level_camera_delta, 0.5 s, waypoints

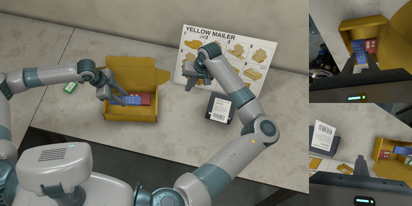R 155 1224 714, -21 98 1, -98 -21 4, 0. L -127 1276 684, 50 87 -2, 4 0 100, 41. Base. Camera 1396, 1 89 46, 100 -1 0

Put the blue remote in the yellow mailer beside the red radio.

R500500500500500500500 L553501489500500499460 B500500500
